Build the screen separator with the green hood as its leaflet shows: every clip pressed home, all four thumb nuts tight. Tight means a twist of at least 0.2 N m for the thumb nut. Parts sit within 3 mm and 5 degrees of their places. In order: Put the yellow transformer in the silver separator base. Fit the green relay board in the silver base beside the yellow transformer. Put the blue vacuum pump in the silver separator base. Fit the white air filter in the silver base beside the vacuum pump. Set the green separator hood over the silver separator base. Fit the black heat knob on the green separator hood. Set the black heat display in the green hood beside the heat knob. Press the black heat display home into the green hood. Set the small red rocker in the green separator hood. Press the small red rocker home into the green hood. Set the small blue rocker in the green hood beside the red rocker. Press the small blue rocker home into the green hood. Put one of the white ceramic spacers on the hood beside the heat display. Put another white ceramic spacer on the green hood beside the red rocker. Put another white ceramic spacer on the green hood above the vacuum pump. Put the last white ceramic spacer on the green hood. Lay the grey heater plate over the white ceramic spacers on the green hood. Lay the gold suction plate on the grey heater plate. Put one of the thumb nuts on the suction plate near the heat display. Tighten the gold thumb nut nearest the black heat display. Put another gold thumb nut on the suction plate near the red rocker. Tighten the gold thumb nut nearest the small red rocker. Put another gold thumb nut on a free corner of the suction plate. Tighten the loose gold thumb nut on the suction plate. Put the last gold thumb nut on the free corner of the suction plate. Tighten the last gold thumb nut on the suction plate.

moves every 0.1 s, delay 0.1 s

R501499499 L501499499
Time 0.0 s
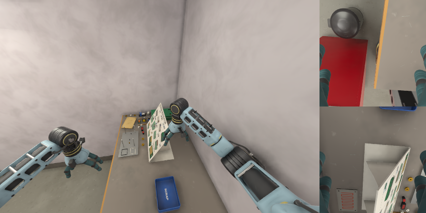C532 R524621356501600500403501477111t519434631i519566631m481566631r481434631e573594304 L410634321500600500597500525112t519566631i519434631m481434631r481566631e389587249 E486532

E509502
E531508
E562516
E595525
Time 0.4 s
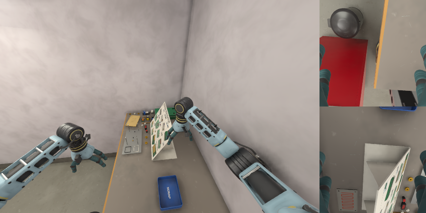C533 R532621355501600500401501483111t519434631i519566631m481566631r481434631e578593299 L417634328500600500598500518112t519566631i519434631m481434631r481566631e390587257 E490533

E622532
E640537
E645538
E638536
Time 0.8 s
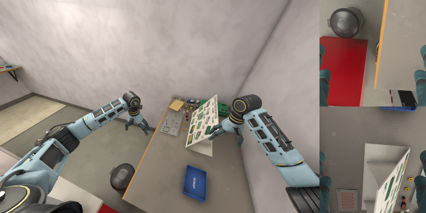C541 R591618324500600499406501535111t519434631i519566631m481566631r481434631e603590253 L477631358500600500594500467112t519566631i519434631m481434631r481566631e419584309 E520541

E618531
E589523
R499500499 E553514
hold
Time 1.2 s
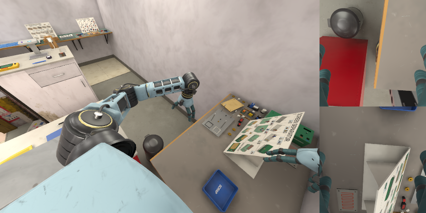C548 R625615269500600499435501576111t519434631i519566631m481566631r481434631e601588201 L544628354500600500565500424112t519566631i519434631m481434631r481566631e469582341 E550548

hold
hold
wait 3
E503498
E519484
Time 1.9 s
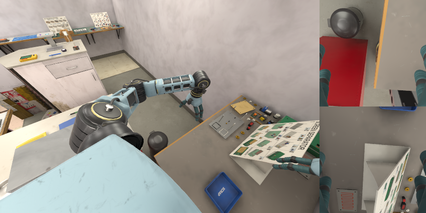C549 R626615265500600499438501578111t519434631i519566631m481566631r481434631e600588198 L547628353500600500563500422112t519566631i519434631m481434631r481566631e472581342 E552549

E548460
E580433
E603414
E606411
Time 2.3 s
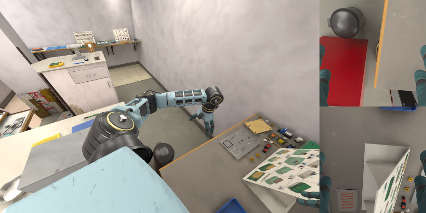C541 R630618243500600499451501587111t519434631i519566631m481566631r481434631e593590181 L566631343500600500550500413112t519566631i519434631m481434631r481566631e491584344 E561541

E589425
E557453
hold
hold
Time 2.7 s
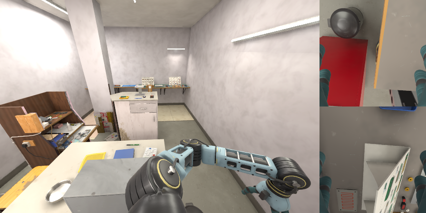C522 R625625190500600499489501599111t519434631i519566631m481566631r481434631e567597148 L605638307500600500512500401112t519566631i519434631m481434631r481566631e536591338 E584522

hold
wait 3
E499500
E491500
E475501
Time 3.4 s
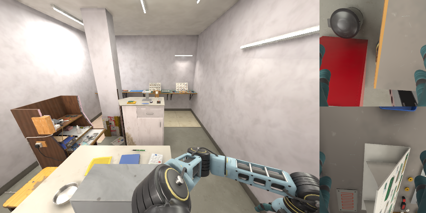C520 R624626185500600499493501600111t519434631i519566631m481566631r481434631e564598145 L608639303500600500508500400112t519566631i519434631m481434631r481566631e540592336 E586520

E454502
E432503
E409504
E388506
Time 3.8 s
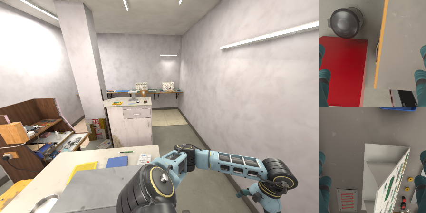C521 R630626212500600499472501596111t519434631i519566631m481566631r481434631e580598160 L590638323500600500529500404112t519566631i519434631m481434631r481566631e516592342 E574521

E369507
E353507
E339508
E328508
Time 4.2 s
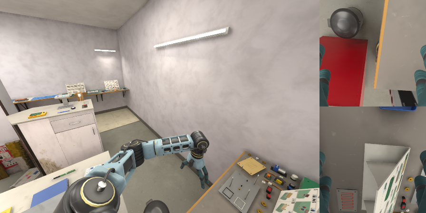C522 R623625273500600499431501572111t519434631i519566631m481566631r481434631e603597204 L536638354500600500570500429112t519566631i519434631m481434631r481566631e462591336 E546522

E320509
E316509
E315509
E318509
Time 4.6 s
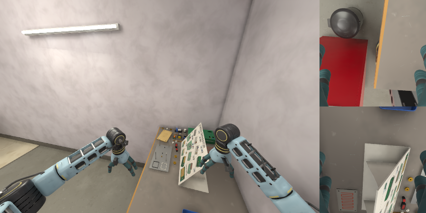C525 R545624350501600500400501494111t519434631i519566631m481566631r481434631e585596290 L428637335500600500600500507112t519566631i519434631m481434631r481566631e394590267 E496525

E324509
E333508
E345508
E361507
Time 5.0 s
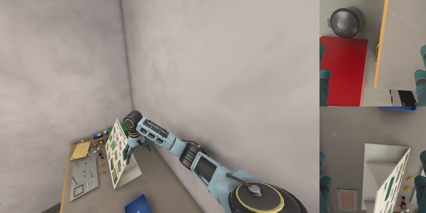C527 R449623347501600500432501427111t519434631i519566631m481566631r481434631e519595331 L374636255500600500567500574112t519566631i519434631m481434631r481566631e397589182 E453527

E379506
E399505
E421504
E444503
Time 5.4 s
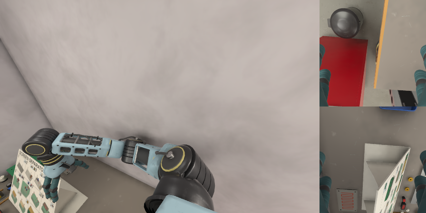C528 R397623305500600501478501403111t519434631i519566631m481566631r481434631e466595326 L378635188500600500521500598112t519566631i519434631m481434631r481566631e434589136 E423528

E468502
hold
hold
hold
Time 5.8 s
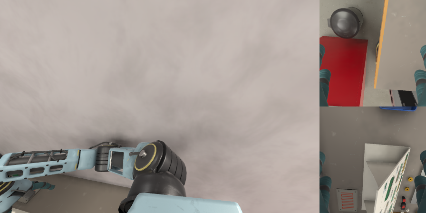C529 R387623289500600501492501400111t519434631i519566631m481566631r481434631e452595320 L385635170500600500506500600112t519566631i519434631m481434631r481566631e448589127 E414529

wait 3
E500502
E500518
E500548
E500581
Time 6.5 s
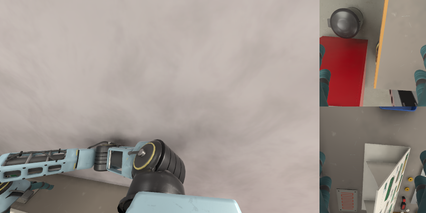C531 R387622289500600501493501400111t519434631i519566631m481566631r481434631e452594320 L386635170500600500506500600112t519566631i519434631m481434631r481566631e448588127 E414531

E500603
E500606
E500589
E500557
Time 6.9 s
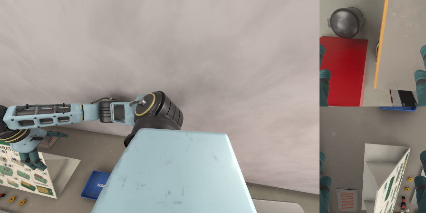C555 R387614293500600501492501400111t519434631i519566631m481566631r481434631e452586324 L385626174500600500506500600112t519566631i519434631m481434631r481566631e448580131 E414555

hold
hold
hold
hold
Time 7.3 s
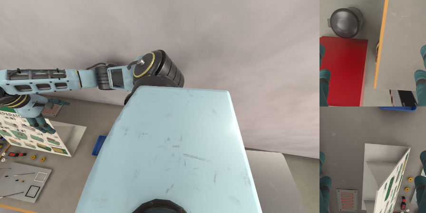C563 R387611295500600501492501400111t519434631i519566631m481566631r481434631e452583326 L385624177500600500506500600112t519566631i519434631m481434631r481566631e448577134 E414563

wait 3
E509500
E524499
E546498
E568496
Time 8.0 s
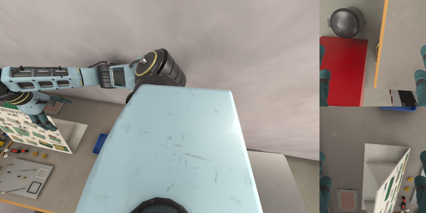C563 R391611301500600501487501401111t519434631i519566631m481566631r481434631e457583329 L382624183500600500512500599112t519566631i519434631m481434631r481566631e442577137 E417563

E591495
E612494
E631494
E648493
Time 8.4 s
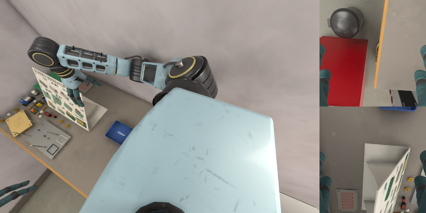C562 R425612339501600500449501414111t519434631i519566631m481566631r481434631e497584338 L372624233500600500550500587112t519566631i519434631m481434631r481566631e409578167 E440562

E661492
E672491
E680491
E684491
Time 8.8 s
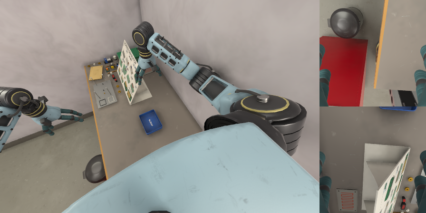C560 R498612363501600500409501458111t519434631i519566631m481566631r481434631e556584322 L394625307500600500590500543112t519566631i519434631m481434631r481566631e387578231 E475560

E685491
E682491
E676491
E667492
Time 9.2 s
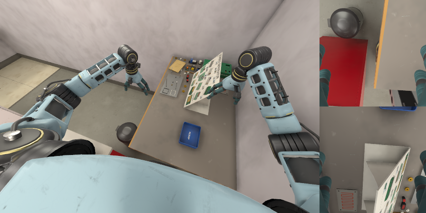C558 R600613317500600499411501545111t519434631i519566631m481566631r481434631e605585245 L491626363500600500590500456112t519566631i519434631m481434631r481566631e428579321 E526557

E655492
E639493
E621494
E601495
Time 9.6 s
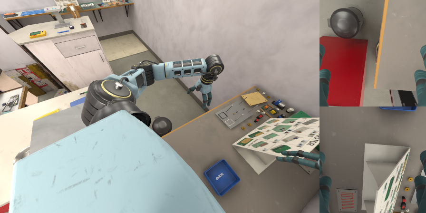C556 R631613237500600499457501590111t519434631i519566631m481566631r481434631e590586178 L574626341500600500544500410112t519566631i519434631m481434631r481566631e498579348 E565555

E579496
E556497
E532498
hold
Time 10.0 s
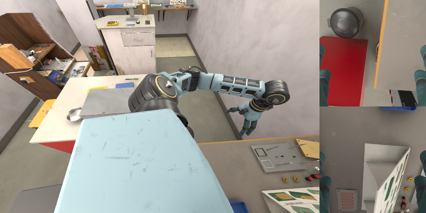C555 R626614197500600499488501599111t519434631i519566631m481566631r481434631e568586153 L604626313500600500513500401112t519566631i519434631m481434631r481566631e534580343 E583555

hold
hold
hold
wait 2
L497498486
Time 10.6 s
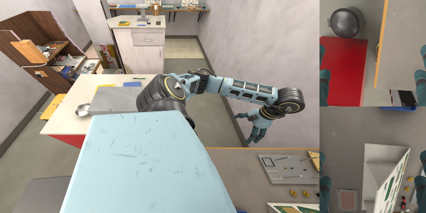C554 R624614190500600499493501600111t519434631i519566631m481566631r481434631e564586150 L608627307500600500508500400112t519566631i519434631m481434631r481566631e540580341 E586554

L495497472
L494496460
L494496456
L494496454
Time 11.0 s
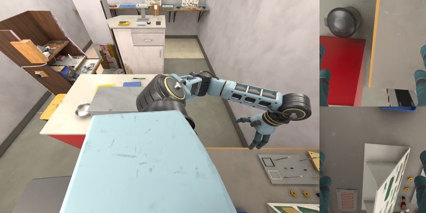C554 R624614190500600499493501600111t519434631i519566631m481566631r481434631e564586150 L607626299500600500508500400112t519566631i519434631m481434631r481566631e542581339 E586554

L493495453
L493494453
L493494456e517498481
L495496468
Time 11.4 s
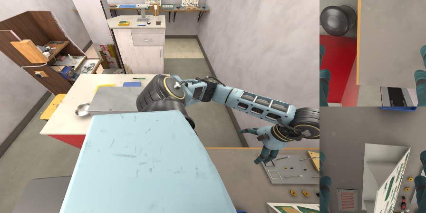C554 R624614190500600499493501600111t519434631i519566631m481566631r481434631e564586150 L605624282500600500508500400112t519566631i519434631m481434631r481566631e548583331 E586554

hold
L498499493
hold
hold
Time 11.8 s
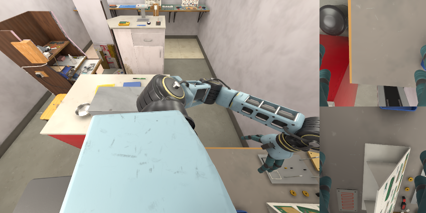C554 R624614190500600499493501600111t519434631i519566631m481566631r481434631e564586150 L605624278500600500508500400112t519566631i519434631m481434631r481566631e550582329 E586554

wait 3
L498499500
hold
hold
L498499500
hold
hold
B496501500
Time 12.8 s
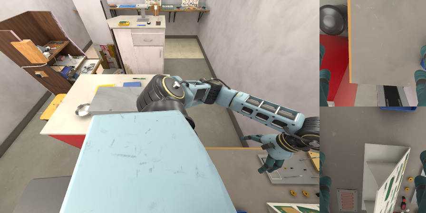C554 R624614190500600499493501600111t519434631i519566631m481566631r481434631e564586150 L604624278500600500508500400112t519566631i519434631m481434631r481566631e550582329 E586554

B485503500
B471507500
L493497501500500499500 B458510499
B449512499
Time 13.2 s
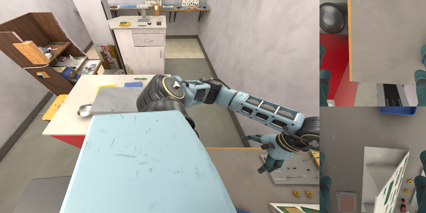C554 R622615190499600500493500600111t519434631i519566631m481566631r481434631e558586151 L602624278499600500508500400112t519566631i519434631m481434631r481566631e543582331 E586554

L494498502 B445513500
B448512500
B457510499
B469507499
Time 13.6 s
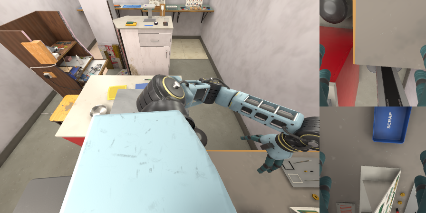C555 R624613190500600499493501600111t519434631i519566631m481566631r481434631e565586150 L605623278501600500508500400112t519566631i519434631m481434631r481566631e550582329 E586554

B484504500
B495501500
B497500500
B492500500
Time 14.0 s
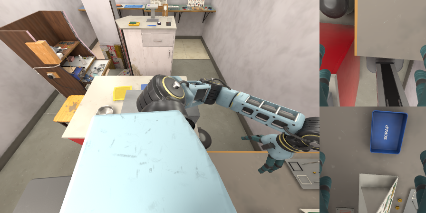C554 R624614190500600499493501600111t519434631i519566631m481566631r481434631e565586150 L605624278500600500508500400112t519566631i519434631m481434631r481566631e550582329 E586554

B487501500
B482501500
B477502500
B473502500
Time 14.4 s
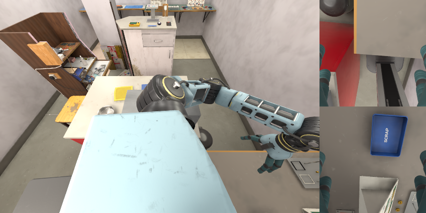C554 R623614190500600499493501600111t519434631i519566631m481566631r481434631e563586150 L603624278500600500508500400112t519566631i519434631m481434631r481566631e548582330 E586554

B470502500
B466502500
B462503500
B459503500
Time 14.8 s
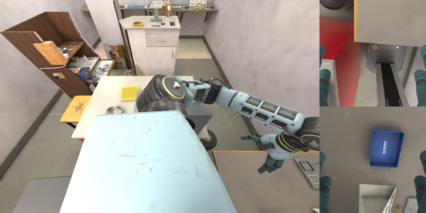C554 R623614190499600499493501600111t519434631i519566631m481566631r481434631e561586150 L604624278500600500508500400112t519566631i519434631m481434631r481566631e546582330 E586554

B455503500
B451503500
B448504500
B445504500
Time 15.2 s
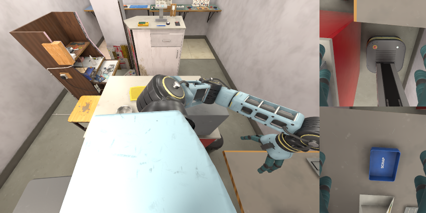C554 R623614190500600499493501600111t519434631i519566631m481566631r481434631e561586150 L604624278500600500508500400112t519566631i519434631m481434631r481566631e546582330 E586554

B442504500
R498499500 B439504500
B437505500
B435505501
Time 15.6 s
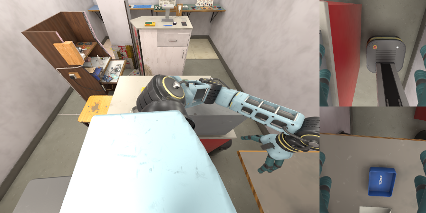C554 R623614190500600499493501600111t519434631i519566631m481566631r481434631e560586150 L604624278500600500508500400112t519566631i519434631m481434631r481566631e546582330 E586554

B433505501
B430505500
B429505500
B428505500
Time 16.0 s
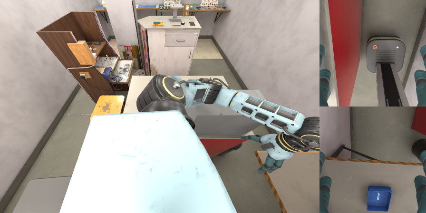C554 R623614190500600499493501600111t519434631i519566631m481566631r481434631e560586150 L604624278500600500508500400112t519566631i519434631m481434631r481566631e545582329 E586554

B426505500
B425505500
B425505500
B425505500
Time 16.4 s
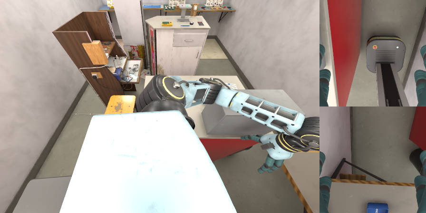C554 R623614190500600499493501600111t519434631i519566631m481566631r481434631e564586150 L604624278500600500508500400112t519566631i519434631m481434631r481566631e549582330 E586554

B424505500
B424506500
B425506500
B426505500
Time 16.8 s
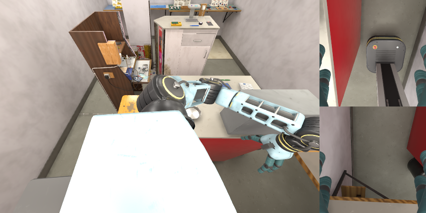C554 R623614190500600499493501600111t519434631i519566631m481566631r481434631e564586150 L604624278500600500508500400112t519566631i519434631m481434631r481566631e549582330 E586554

B426505500
B427505500
B429505500
B431505500
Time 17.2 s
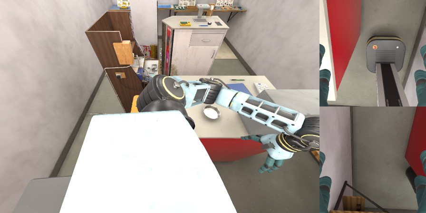C554 R624614190500600499493501600111t519434631i519566631m481566631r481434631e564586150 L604624278500600500508500400112t519566631i519434631m481434631r481566631e550582329 E586554

B432505500
B434505500
B436504500
B439504500
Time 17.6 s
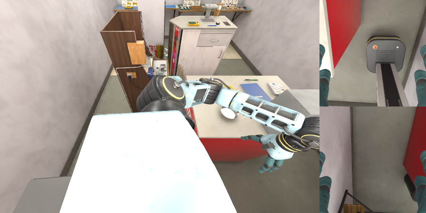C554 R624614190500600499493501600111t519434631i519566631m481566631r481434631e561586150 L605624278500600500508500400112t519566631i519434631m481434631r481566631e547582329 E586554

B442504500
B444504500
B447504501
B451504501
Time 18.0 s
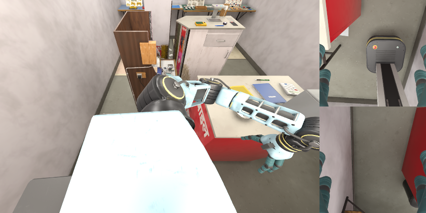C554 R624614190500600499493501600111t519434631i519566631m481566631r481434631e562586150 L605624278500600500508500400112t519566631i519434631m481434631r481566631e547582330 E586554

B454503500
B457503500
B461503500
B466502500
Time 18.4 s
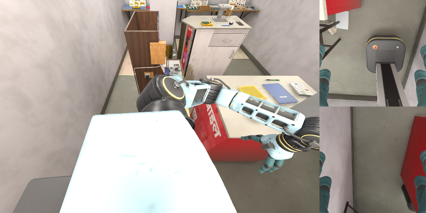C554 R624614190500600499493501600111t519434631i519566631m481566631r481434631e563586150 L605624278500600500508500400112t519566631i519434631m481434631r481566631e548582329 E586554

B469502500
B473502500
B477502500
B482501500
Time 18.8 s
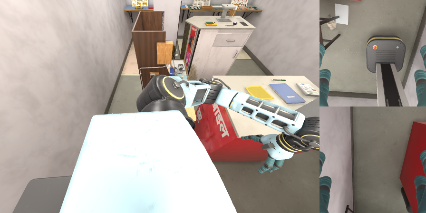C554 R624614190500600499493501600111t519434631i519566631m481566631r481434631e564586150 L605624278500600500508500400112t519566631i519434631m481434631r481566631e549582329 E586554

B486501500
B490501500
B494500500
hold
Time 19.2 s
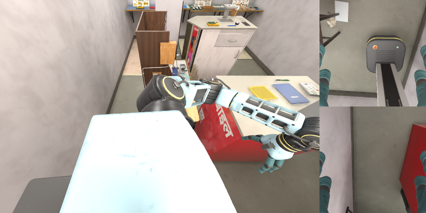C554 R624614190500600499493501600111t519434631i519566631m481566631r481434631e565586150 L605624278500600500508500400112t519566631i519434631m481434631r481566631e550582329 E586554

hold
hold
hold
hold
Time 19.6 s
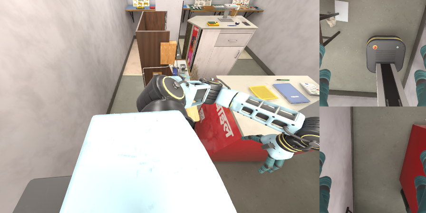C554 R624614190500600499493501600111t519434631i519566631m481566631r481434631e564586150 L604624278500600500508500400112t519566631i519434631m481434631r481566631e550582330 E586554

hold
B500501503
B500503508
B499506515
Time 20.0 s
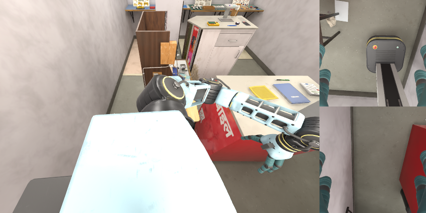C554 R624614190500600499493500600111t519434631i519566631m481566631r481434631e564586151 L604624278500600500508500400112t519566631i519434631m481434631r481566631e549582330 E586554

B499508523
B498511530
B498513536
B498515543
